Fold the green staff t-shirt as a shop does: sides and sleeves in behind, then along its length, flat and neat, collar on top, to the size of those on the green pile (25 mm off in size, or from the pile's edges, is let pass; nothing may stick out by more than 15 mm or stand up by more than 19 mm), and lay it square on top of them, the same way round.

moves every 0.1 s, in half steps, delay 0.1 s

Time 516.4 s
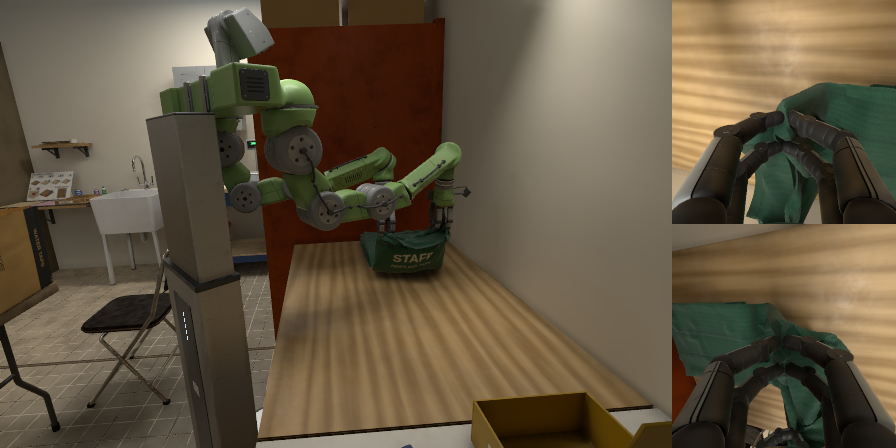C515 R585582551499597526503526403000t518490644i518506643m482508644r482492644e521548503 L537587548501598479496521598000t519509645i518493644m482494643r482504643e461541556

B538550500
B540554499
B541555499
L496498499 B541556500
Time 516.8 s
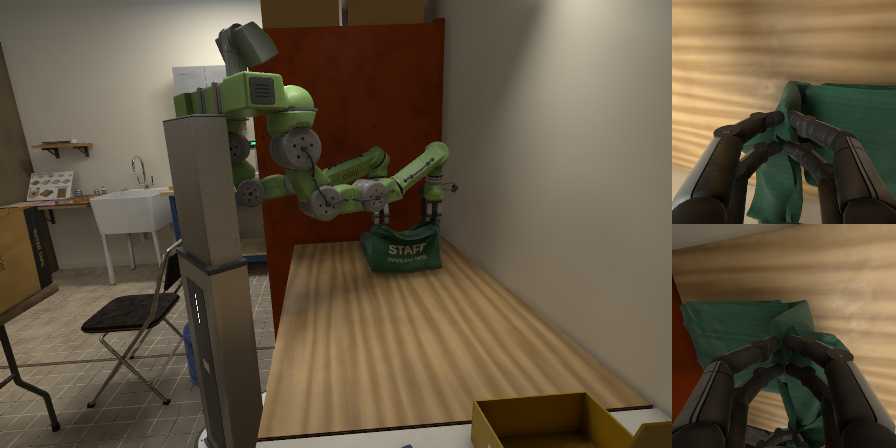C515 R583583578499597526503526403000t518490644i518506643m482508644r482492644e519548530 L536587575501598479496521598000t519509645i518493644m482494643r482504643e459541583

B541554500
B538551500
B535547500
B530541500
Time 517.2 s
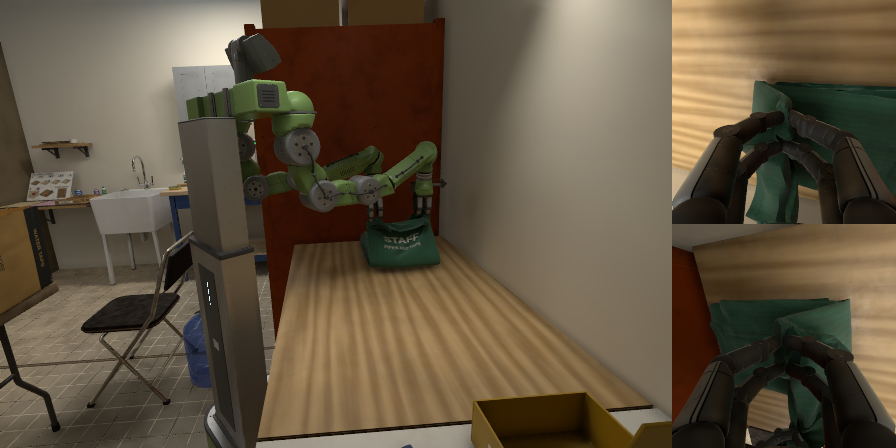C515 R581583606499597525503525403000t518490644i518506643m482508644r482492644e518548557 L534587603501598479496521598000t519509645i518493644m482494643r482504643e457541610

B526534500
B520526500
B513517500
B506508500
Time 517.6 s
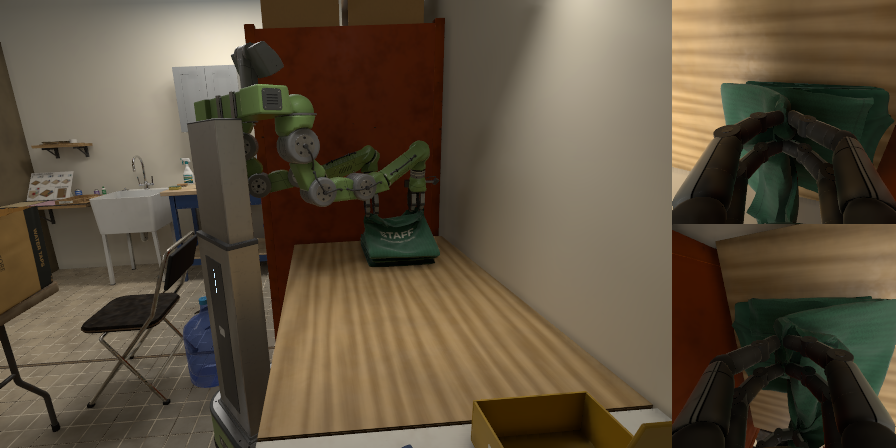C515 R580583623500597525503525403000t518490644i518506643m482508644r482492644e517548571 L533587620501598479496521598000t519509645i518493644m482494643r482504643e456541624

hold
hold
hold
hold
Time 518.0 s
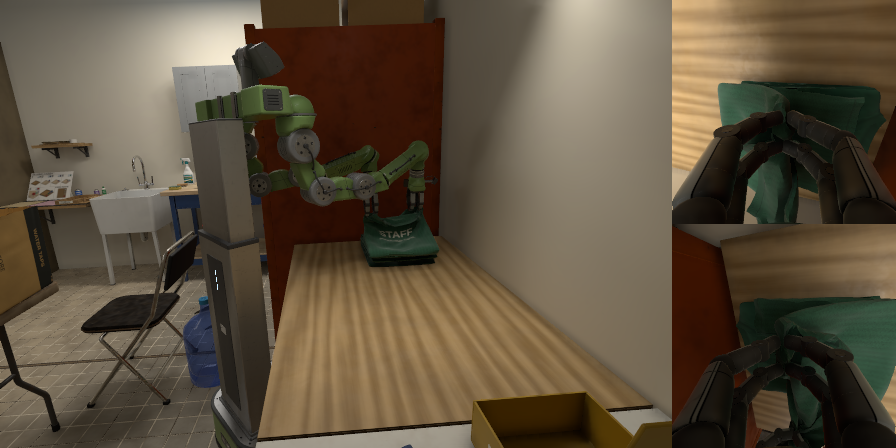C515 R580582623499597526503526403000t518490644i518506643m482508644r482492644e517548572 L533587620501598479496521598000t519509645i518493644m482494643r482504643e457541625

hold
hold
hold
hold
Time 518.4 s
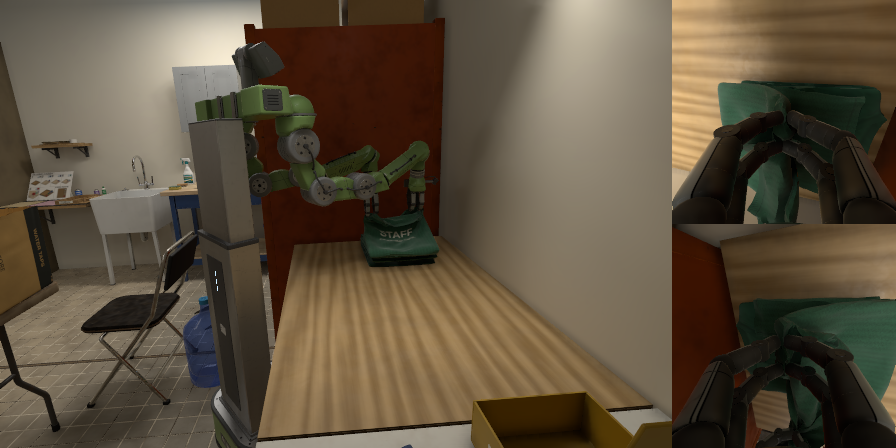C515 R581583624499597526503526403000t518490644i518506643m482508644r482492644e517548572 L533587621501598479496521598000t519509645i518493644m482494643r482504643e457541625

hold
hold
hold
hold
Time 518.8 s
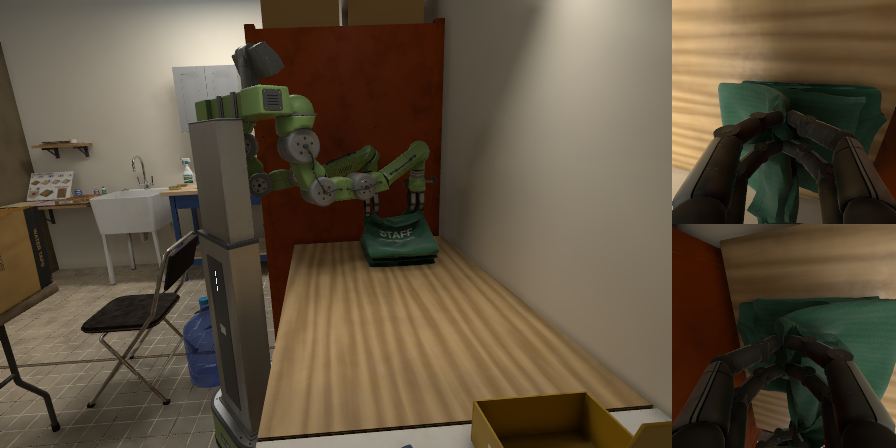C515 R581583623499597526503526403000t518490644i518506643m482508644r482492644e517548572 L533587620501598479496521598000t519509645i518493644m482494643r482504643e457541625

hold
hold
hold
hold
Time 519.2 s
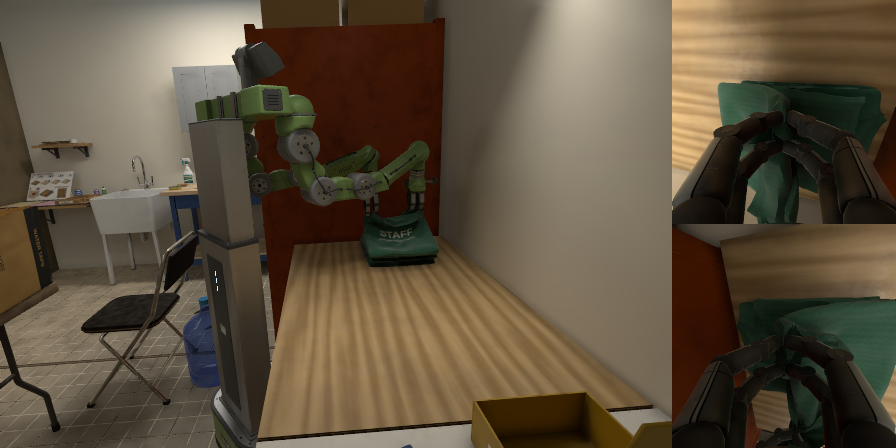C515 R581583623499597526503526403000t518490644i518506643m482508644r482492644e517548572 L533587620501598479496521598000t519509645i518493644m482494643r482504643e457541625

hold
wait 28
R496498501
R497500503 L497500503
R496502507 L497502505
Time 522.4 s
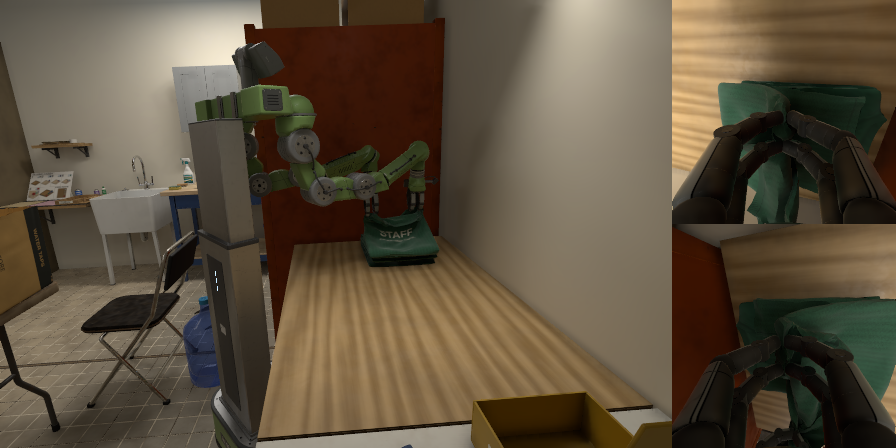C515 R581583623499597526503526403000t518490644i518506643m482508644r482492644e517548572 L533587620501598479496521598000t519509645i518493644m482494643r482504643e457541625

R496504509498500500500 L496504509502500500500
R495508513 L496506511
R497510516 L497508514504500499500
R498512520498500500500 L497510516504500499500
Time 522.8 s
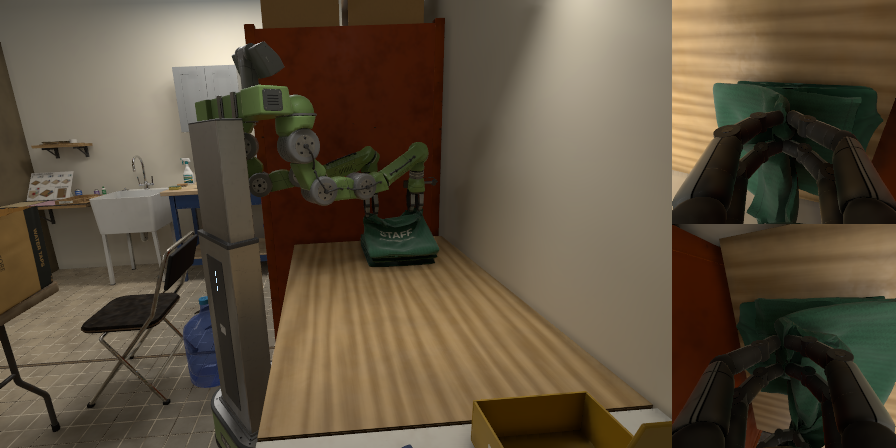C515 R580585626499597525503525403000t518490644i518506643m482508644r482492644e517548574 L533589623501598481496519598000t519509645i518493644m482494643r482504643e457542625

R497514522 L496512518504500501500
R497516522498500500500 L496512520504500501500
R497516522 L498514520504500499500
R495516522498500498500 L496514518504500499500
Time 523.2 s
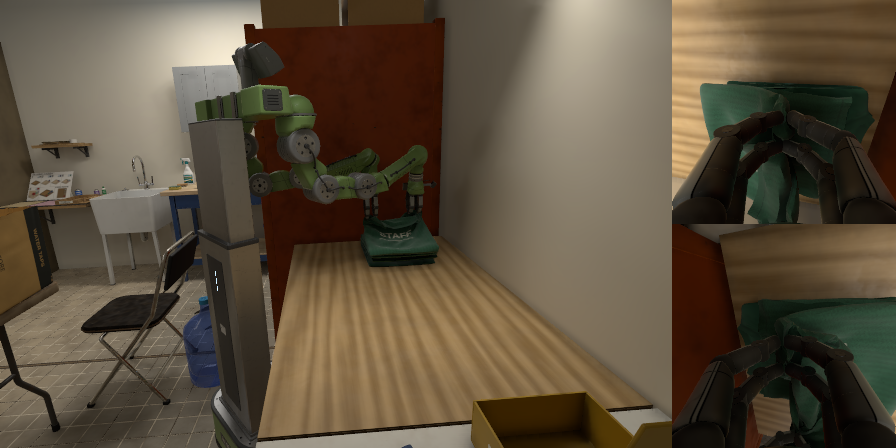C515 R581588631499597523503523403000t518490644i518506643m482508644r482492644e518548577 L533591627501599484496516599000t519509645i518493644m482494643r482504643e457543626

R495516522498500498500 L496514518506500501500
R495516522498500500500 L497514516
R496518520496500499500 L497514516504500499500
R496518518 L497516516506500499500
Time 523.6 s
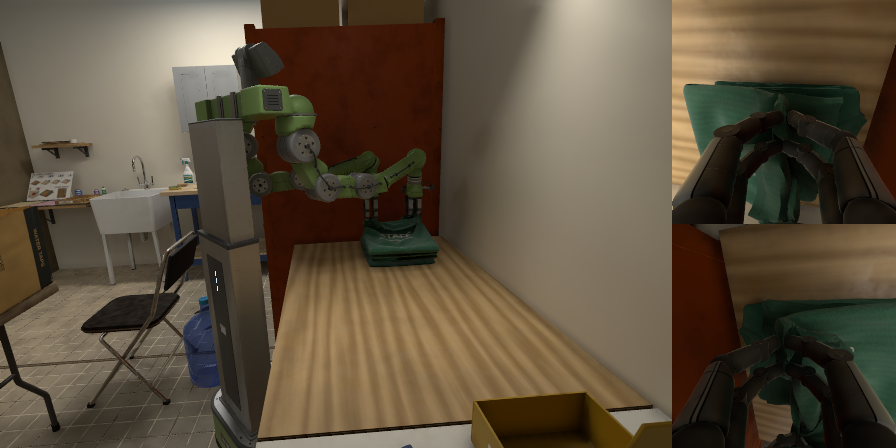C515 R581592635499598521503521402000t518490644i518506643m482508644r482492644e518549580 L533595630500599487496513599000t519509645i518493644m482494643r482504643e457545627

R496518518498500500500 L497516516506500499500
R496518520496500499500 L497516516504500499500
R496518518 L495516515504500499500
R496518518496500499500 L497516516506500499500
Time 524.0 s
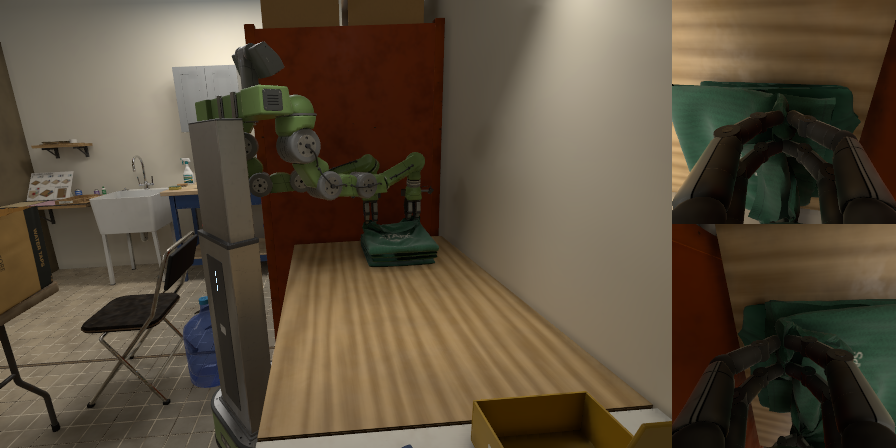C515 R581597639499598518503518402000t518490644i518506643m482508644r482492644e519548583 L533599633501600490497510599000t519509645i518493644m482494643r482504643e457548628

R496518518 L497518514506500501500
R497518516496500499500 L497516514504500501500
R497520514 L497516514504500499500
R497516514498500498500 L496516511504500499500
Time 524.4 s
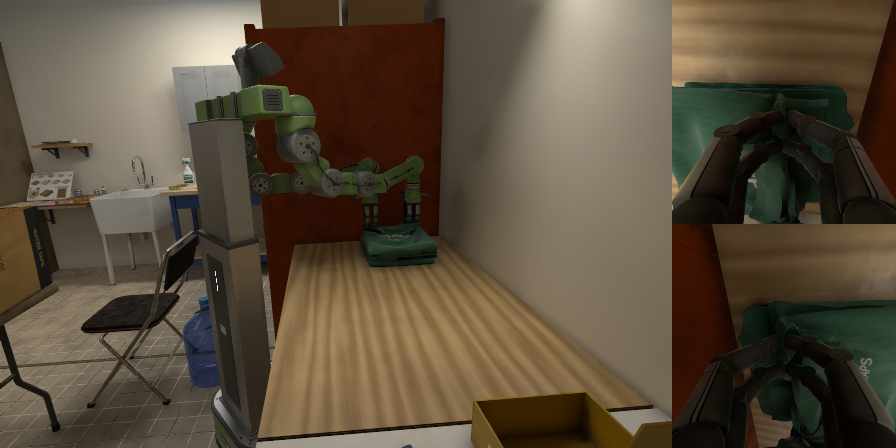C515 R581601642499599516503516401000t518490644i518506644m482508644r482492644e520547585 L533603637500600494496506600000t519509645i518493644m482494643r482504643e457550628

R497514512498500498500 L496514509504500499500
R496512509 L496510507
R497508505498500500500 L497508505502500500500
R497504503 L497504503502500500500
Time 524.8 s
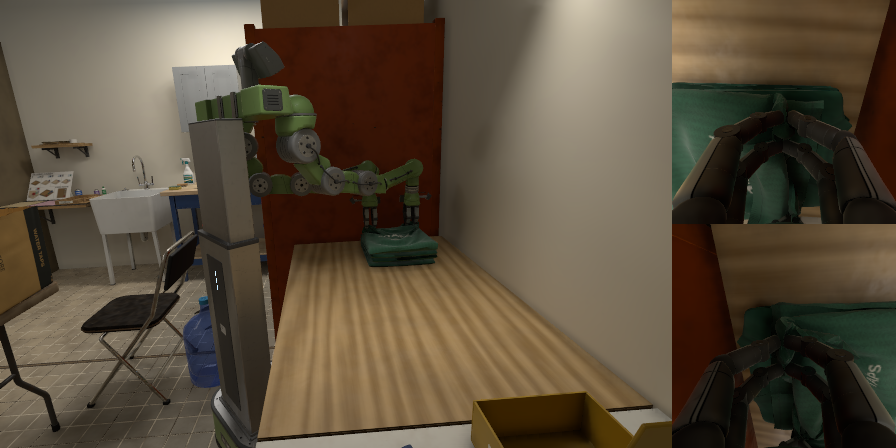C515 R581604644499599514503514401000t518490644i518506644m482508644r482492644e520547587 L533606638500600496496504600000t519509645i518493644m482494643r482504643e457551628

R498502502 L498502502
hold
hold
hold
hold
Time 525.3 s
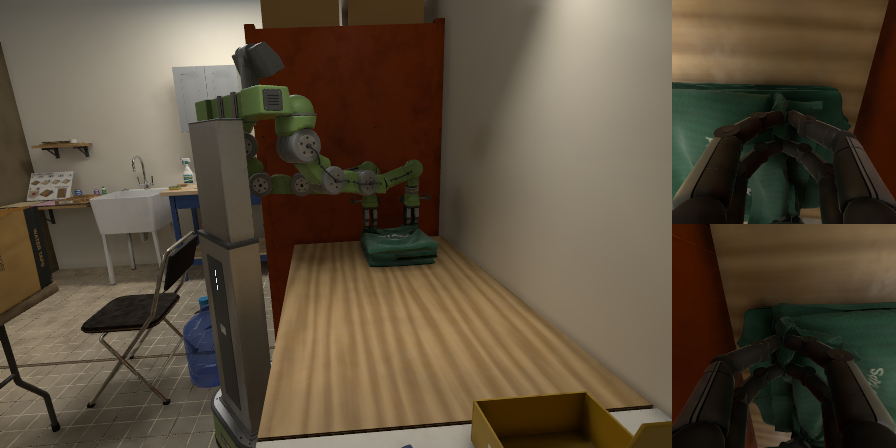C515 R581605645500599514503514401000t518490644i518506644m482508644r482492644e520547588 L533606638500600496496504600000t519509645i518493644m482494643r482504643e457551628

R496500499 L496500501
R498500502498500500500 L498502502
R498504502 L497504503498500500500
R500504502498500500500 L499504504496500499500
R498510502498500500500 L499506504494500499500
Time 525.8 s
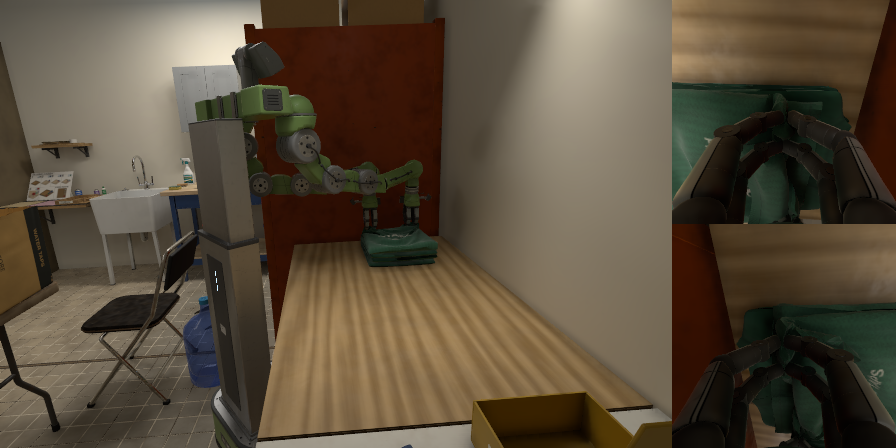C515 R581606645499599513503513401000t518490644i518506644m482508644r482492644e521546588 L533607639500600495496505600000t519509645i518493644m482494643r482504643e457552629

R499508504496500499500 L499508504494500499500
R499508504 L499508504494500499500
R499510504496500499500 L501508504494500501500
R499510504 L501508506494500501500
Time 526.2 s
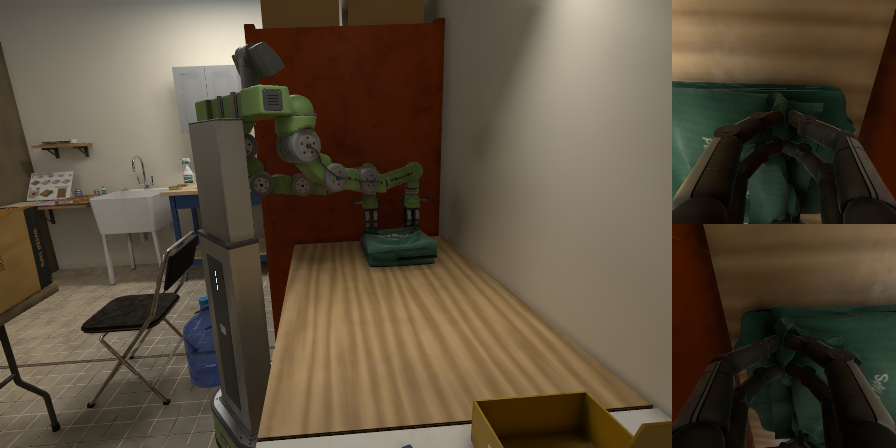C515 R581608646499599510503510401000t518490644i518506644m482508644r482492644e522544590 L534609640500600490496510599000t519509645i518493644m482494643r482504643e458552630

R499510504498500500500 L499510506494500499500
R499510504496500499500 L499510504494500499500
R499508504 L499508504494500499500
R498508502 L499506504494500499500
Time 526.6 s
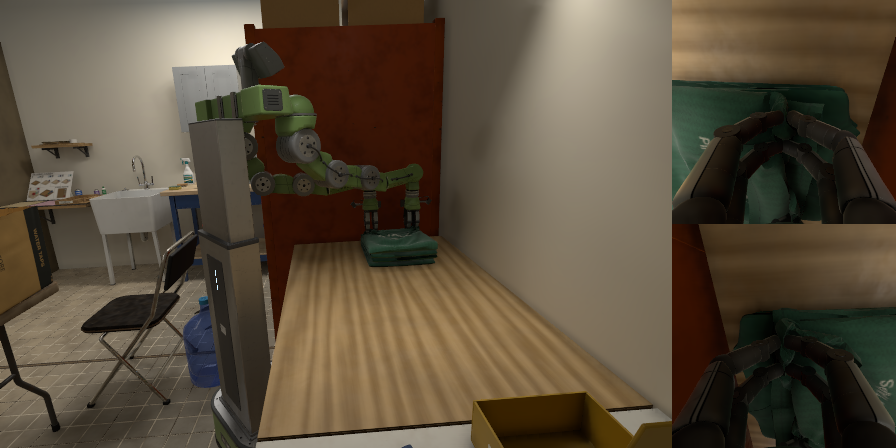C515 R582611647499600508503508400000t518490644i518506644m482508644r482492644e523542592 L534611641501599485496515599000t519509645i518493644m482494643r482504643e459552632

R498506502498500498500 L497508503494500499500
R498504502 L500506502
R498504500498500500500 L500504502498500500500
hold
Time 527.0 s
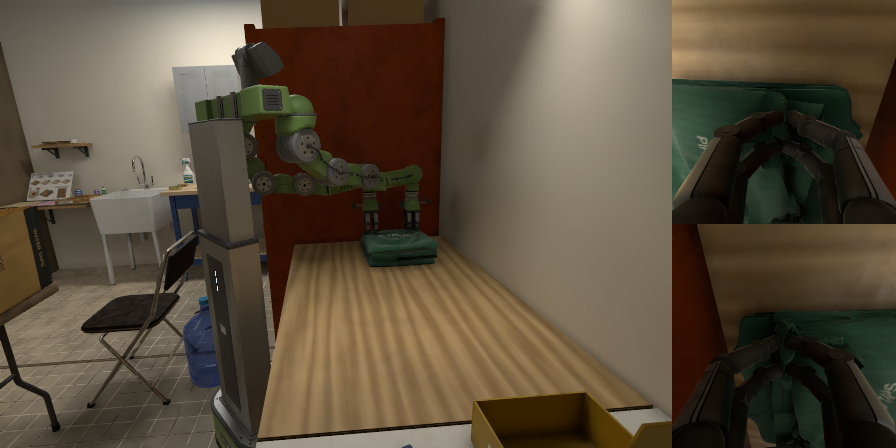C515 R582612647500600507503507400000t518490644i518506644m482508644r482492644e523541593 L535612641501599483496517598000t519509645i518493644m482494643r482504643e459552633

hold
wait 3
L498498502t500482490i500526485m500524486r500477486
L497498503t500486494i500519491m500517492r500484492
L497498503t500498499i500504498m500502499r500499499
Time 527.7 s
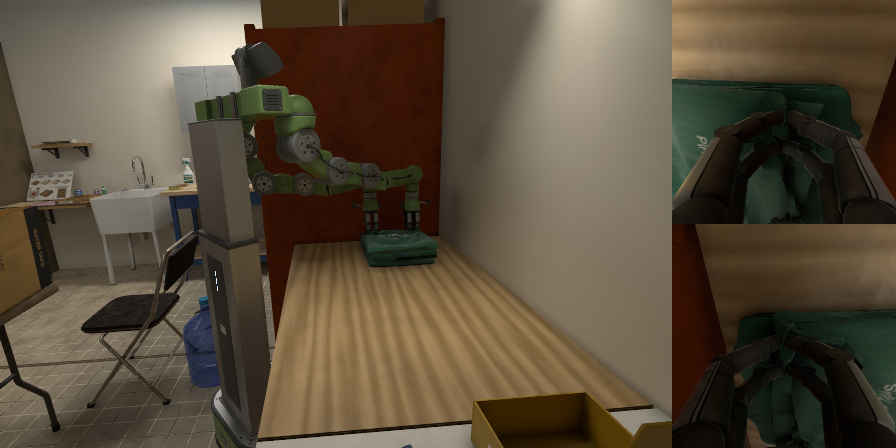C515 R582612647500600507503507400000t518490644i518506644m482508644r482492644e523541593 L535612641501599483496517598001t519509645i518493644m482494644r482504643e459552633

L497500503t500505502i500493502m500492503r500510503
L497500503t500506502i500492503m500490503r500512504
L497498503t500510502i500488503m500487503r500515504
L497498503t500505501i500492502r500509502
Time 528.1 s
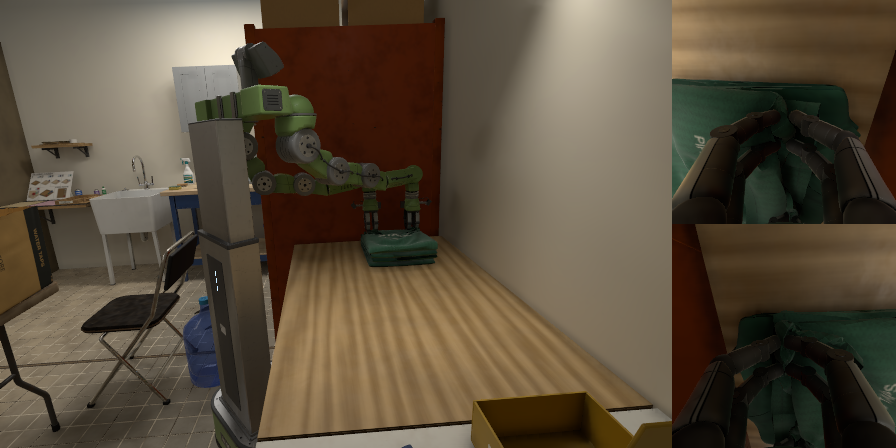C515 R582612647500600507503507400000t518490644i518506644m482508644r482492644e523541593 L535612642501599483496517598014t519515647i518485647m482486646r482515647e459552634

L497498503t500506500i500489500m500488501r500507500
L497498503t500501500i500493500m500492501r500501500
Lt500504499i500491499m500489500r500504499
L498498502t500502500i500497500m500493500r500502500
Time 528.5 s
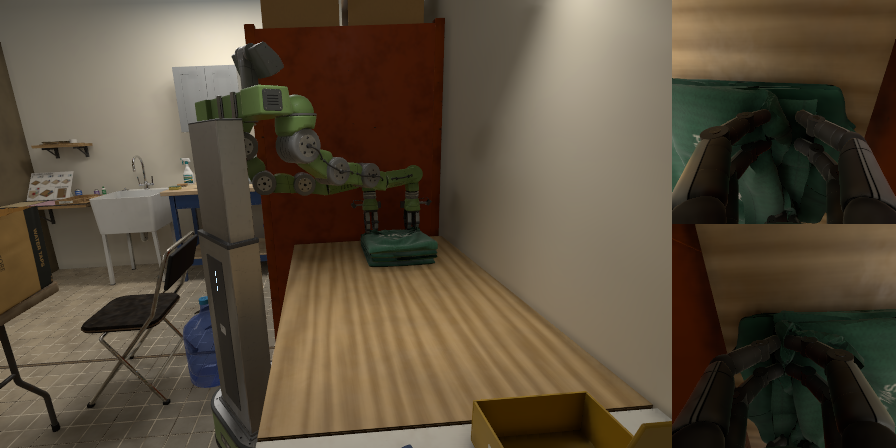C515 R582612647500600507503507400000t518490644i518506644m482508644r482492644e523541593 L535612643501599483496517598030t519521647i518475647m482474647r482521647e459552634

L498498502t500504500i500499500m500493500r500504500
L498496502i500502500m500496500
L498494500m500498500r500502500
L496490499t500501500
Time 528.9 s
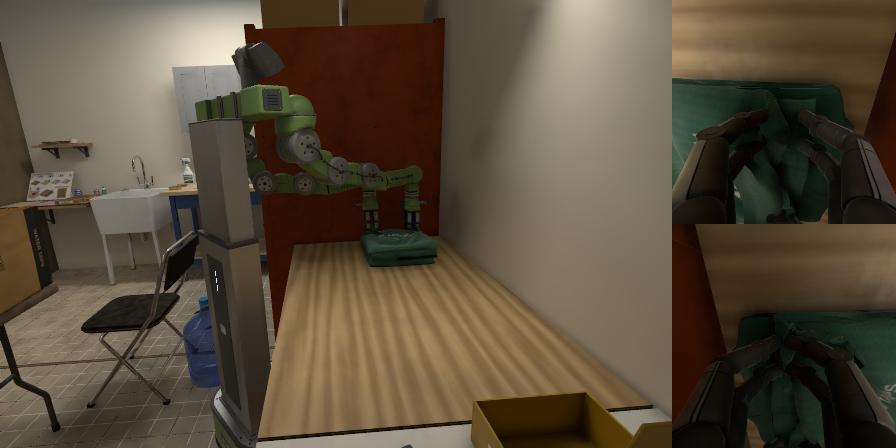C515 R582612647500600507503507400000t518490644i518506644m482508644r482492644e523541593 L535611643501599483496517598033t519524647i518475647m482470647r482524647e459551634

L497484497m500502500
L498480500t500501500m500504500r500501500
L498474498m500505500
L498470498i500499500m500503500
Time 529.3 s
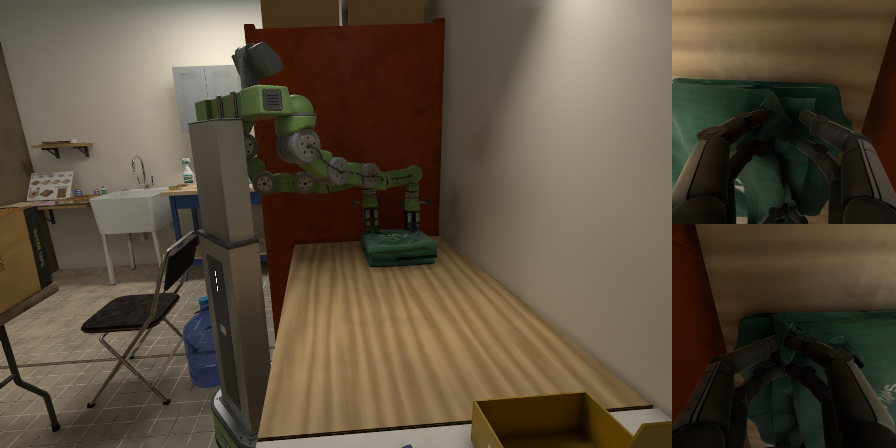C515 R582612647500600507503507400000t518490644i518506644m482508644r482492644e523541593 L534607643501599483496517598033t519525647i518476647m482474647r482525647e459550634

L498468498
L498470498
L497472493
L498472489
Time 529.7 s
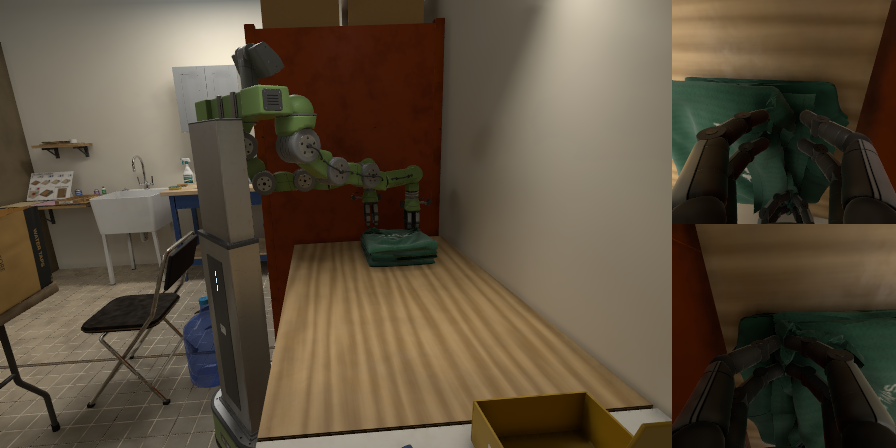C515 R582612647500600507503507400000t518490644i518506644m482508644r482492644e523541593 L535601642501599483496517598034t519525647i518475647m482475647r482525647e459547634

L501472486
L502474482
L502476480
L501478476
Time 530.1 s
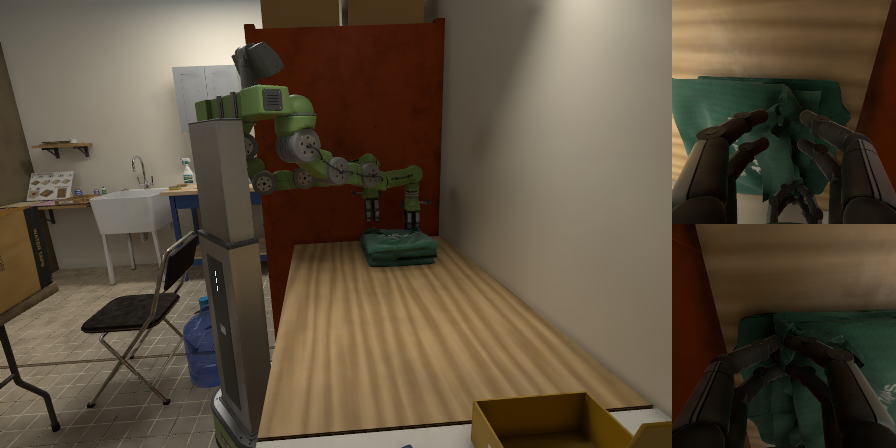C515 R582612647500600507503507400000t518490644i518506644m482508644r482492644e523541593 L535596639501599483496517598034t519525647i518475647m482475647r482525647e460544632

L503480478
L500486480
L501488486
L500492490
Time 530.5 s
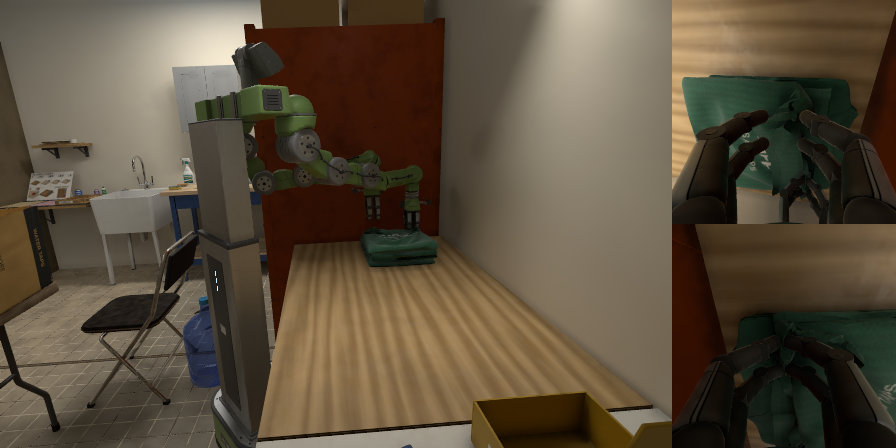C515 R582612647500600507503507400000t518490644i518506644m482508644r482492644e523541593 L536593635501599483496517598034t519525647i518475647m482475647r482525647e460542630

hold
hold
hold
R496498499
R496498501t501516492i500477487m500475486r500524487 L496498499
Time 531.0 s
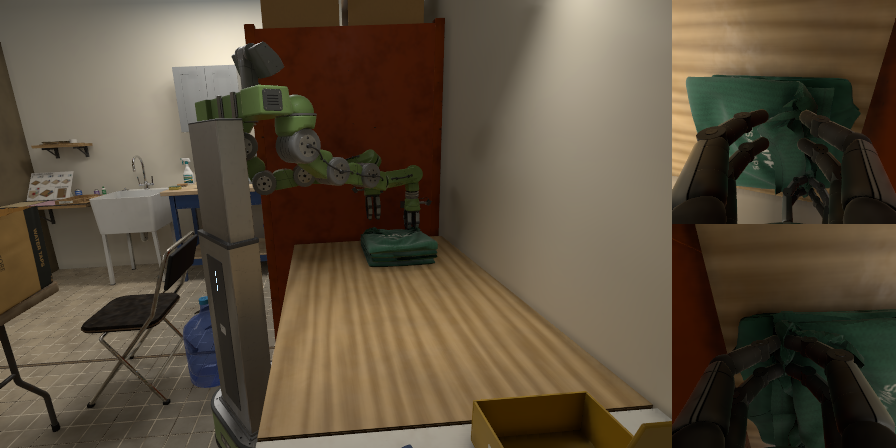C515 R582612647500600507503507400000t518490644i518506644m482508644r482492644e523541593 L536593634501599483496517598034t519525647i518475647m482475647r482525647e460542630

Rt500512495i500483492m500481491r500518492
R496500501t500510496i500485493m500483492r500515493 L497500497498500500500i500501500m500501500
R495500503t500506498i500490496m500488495r500510496 L495500495
R495498503t500499500i500501500m500499499r500500499 L495500495498500500500t500499500r500499500
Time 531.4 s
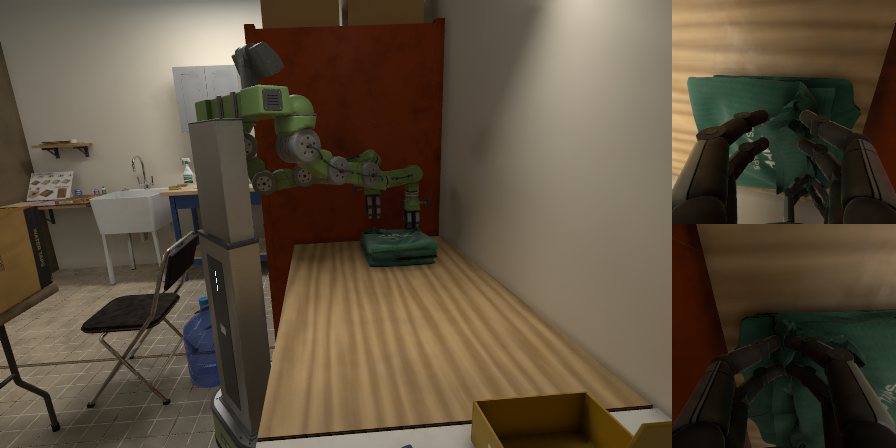C515 R582612648500600507503507400001t518490645i518507644m482509645r482492645e524540594 L536593633501598482496518598033t519525647i518475647m482475647r482525647e460542630

R496498501t500493501i500510502m500508501r500491502 L495498495496500499500i500501500m500501500
R496498501t500494501r500492502 L495498495m500501500r500498500
R496498501t501490502i500515503m500513502r500487503 L495500493496500501500i500501500r500499500
R496498501t500496501r500494501 L496500491t500499500
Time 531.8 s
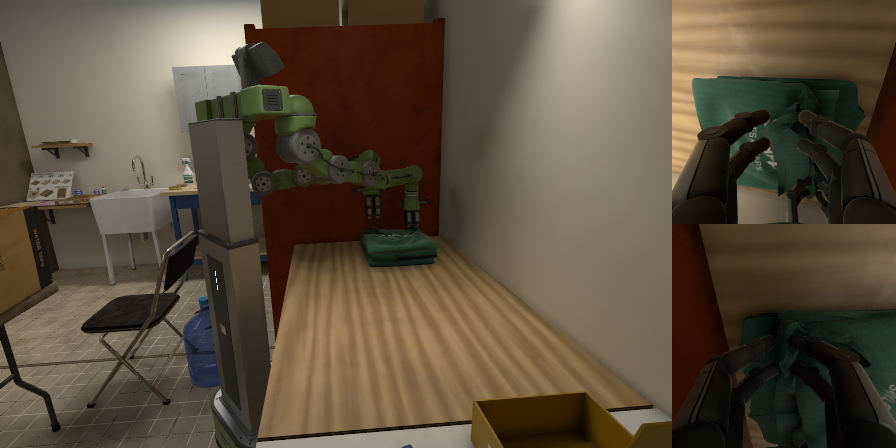C515 R582612649500600507503507400016t518483646i518515646m482516646r482484646e524539594 L535593632501598480496520598032t519524647i518476647m482476647r482523647e459542630

R496498501t500494500i500514501m500512501r500493500 L494500490496500499500i500501500m500501500r500499500
Rt500498500i500510501m500508501r500498500 L492500488494500499500t500498500i500502500m500502500
R496496499t500496500i500511501m500508500r500496500 L492500488494500499500t500496499i500505499m500506499r500494499
R497494497i500508501m500506500 L494500490494500501500t500498500i500502500m500502500r500498500
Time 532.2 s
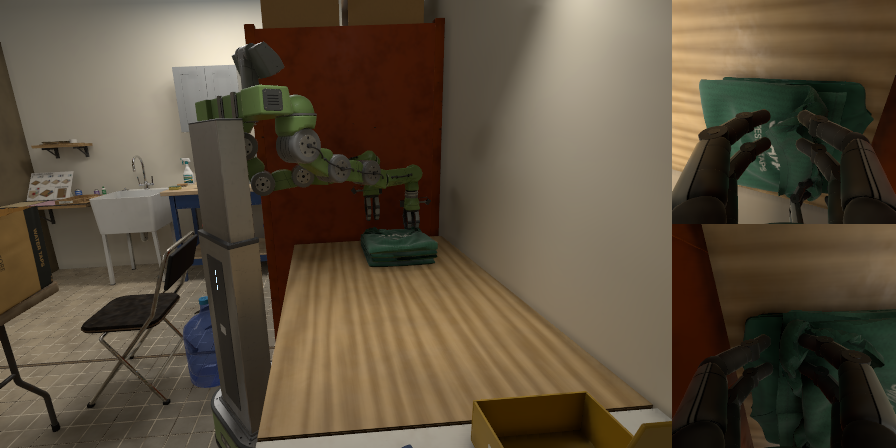C515 R582612650500600507504507400032t518478647i518526646m482526647r482478647e524538595 L535593630501597476496524597028t519522647i518478646m482478647r482522647e458542630

R497494497m500504500 L494502490t500497499i500504499m500505499r500495499
R497494497 L494502489494500499500t500501500i500499500m500499500r500500501
R495490497502500500500i500502500m500500499 L494502489494500499500t500500501i500500501m500500501r500501500
R495484497t500499500i500500501m500499500r500499500 L494502490494500499500t500501500m500499500r500501500
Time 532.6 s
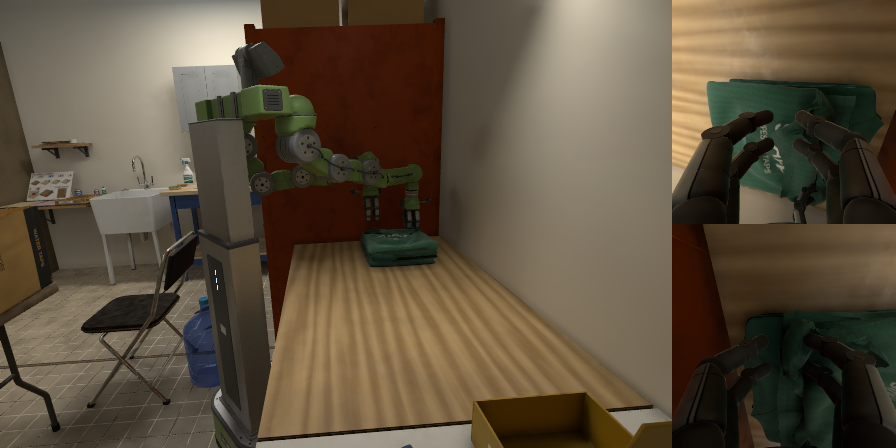C515 R582611650500600507503507400038t518476647i518530647m482529647r482476647e524538595 L534594628501596473496527596025t519520646i518480646m482480646r482519647e458543630

R495480495502500500500i500499500m500497500 L494502490494500501500t500497499i500505499m500505499r500494498
R495474495504500501500i500498500m500497500r500499500 L494502489t500498500i500502500m500502500r500499500
R495472495i500496499m500497500 L494502490496500499500t500497499i500505498m500504499r500496499
R497470495504500499500t500499500m500499500r500498500 L494504490494500499500t500500501i500500501m500500501r500501501
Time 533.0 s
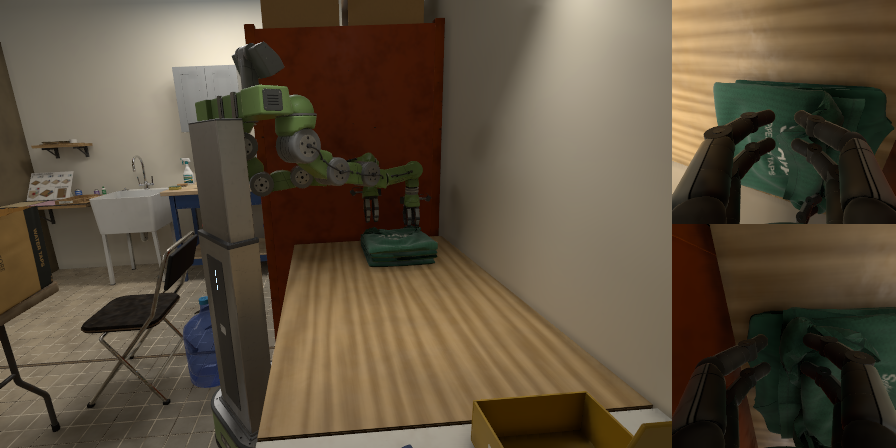C515 R582606649500600509503509401037t518475647i518529647m482526646r482475647e523540593 L533594626501595469496531595020t519518646i518482646m482482646r482517646e457544630

R495470493504500499500 L496502491494500499500t500498499i500504499m500503499r500497499
R495472493506500501500t500498500i500501500m500501500r500498500 L496504491494500501500t500495499i500507498m500508498r500492498
R494474490506500501500t500498500i500501500 L494504490t500499500i500499500m500499500r500501500
R493476486508500502500t500497500i500502500m500502500r500498500 L496504491496500499500i500498501m500498501r500502501
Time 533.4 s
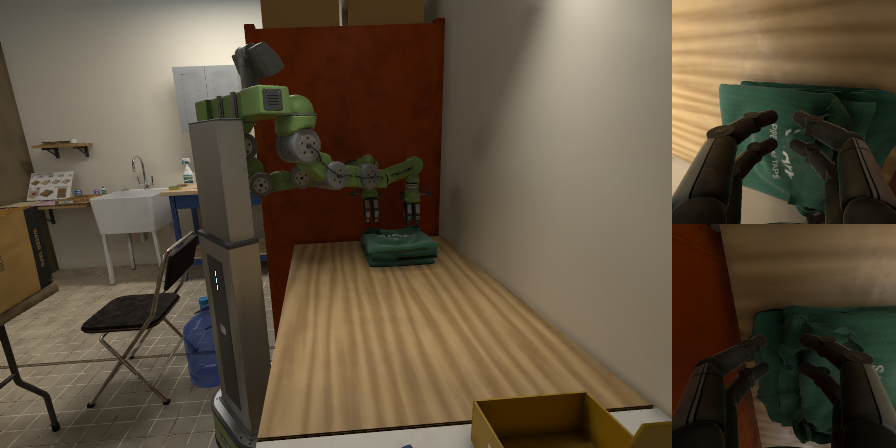C515 R582601648500599513503513401038t518473647i518527646m482527646r482473647e522542590 L533595624501594466496534594012t519515645i518487645m482487645r482513645e457544630

R490478481508500500500m500502500 L496506489
R489478477508500500500t500498500i500502500m500503500r500497500 L494508490498500500500m500499501r500501501
R485480472508500502500t500498500i500502500 L494508490498500500500r500501500
R485482472510500502500t500498500i500503500m500503500r500497500 L495508493496500499500
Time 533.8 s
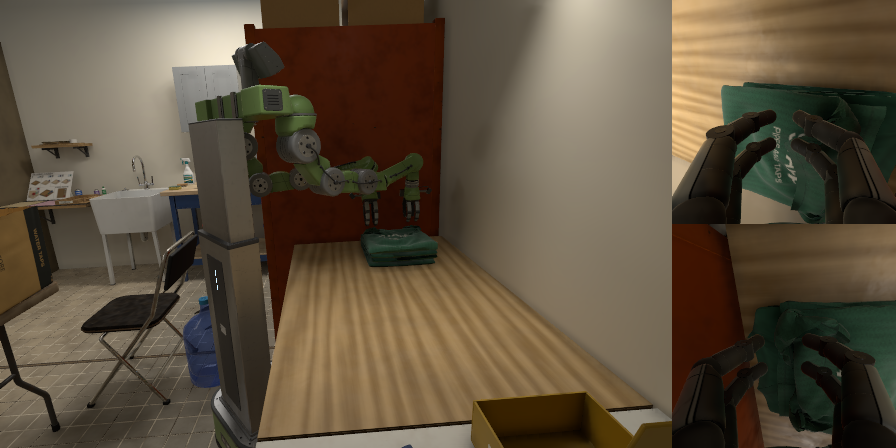C515 R580596644500598520503520402042t518471647i518529646m482529647r482471647e519547585 L533597622501593464497536593017t519517646i518483646m482484647r482516646e456545629

R485486472510500500500t500498500 L495510493t500497499i500505498m500506498r500495498
R484488470508500502500t500498500i500502500m500502500r500498500 L495510493498500500500t500499500i500501500m500501500r500499500
R484490470508498502500t500498500i500502500m500502500r500498500e497508487 L496512491498500500500t500498500i500504499m500504499r500497500e502516500
R484492472508500502500t500498500i500502500m500502500r500498500e485516474 L495512493498500500500t500500501i500499501m500498501r500501501
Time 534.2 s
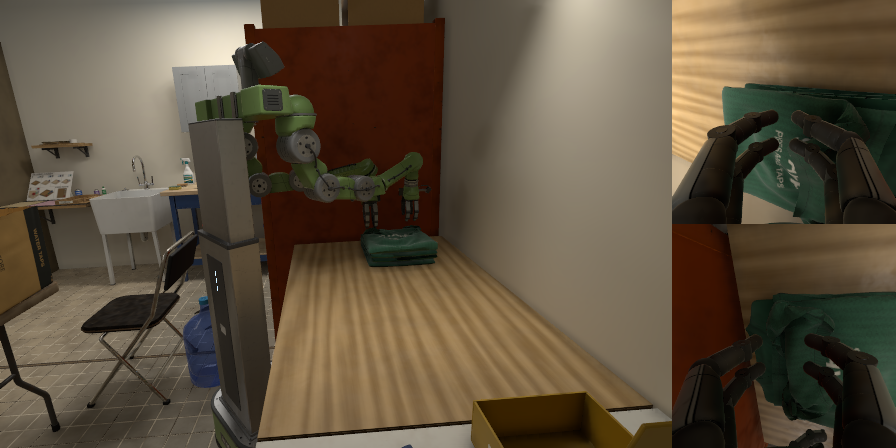C515 R578594638499596526504526404047t518468647i518531646m482531647r482469647e516552579 L532600620501593462497538593014t519515646i518486646m482486646r482515646e455548629

R484498472508500500500t500498500i500503500m500503500r500497500e485522474 L495514493496500499500t500498499i500503499m500503499r500497499
R483500474508500500500t500498500e485522476 L495514493t500501500i500499500m500499500r500501500
R485500474508500502500t500497500i500503500m500503500r500497500e487520477 L495514493498500500500t500500501i500499500m500499500
R483502476508500502500e486520479 L497512493498500500500t500501501i500498501m500498501r500502501
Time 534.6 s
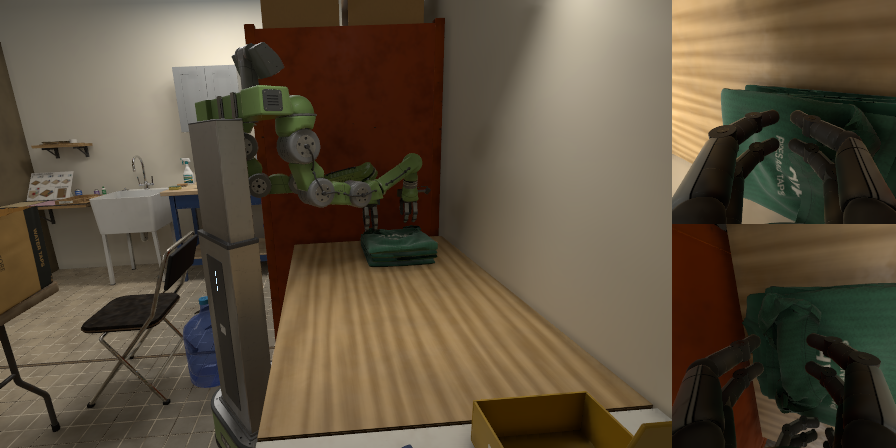C515 R575594632500595532503532405052t518466647i518534646m482534647r482466647e512557573 L532603619501592461497540592013t519515646i518486646m482487646r482514646e455550629

R481506475508500502500t500497500i500503500m500503500r500497500e484524478 L497512493r500501501e504502501
R481508475508500502500e492512488 L497510495498500500500t500499500i500500501r500500501e502504500
R482508478508498502500t500498500i500503500m500502500r500498500e484520478 L495510495498500500500e502502500
R482508478506500499500t500498500m500502500r500498500e494512489 L497510497r500499500e500506502
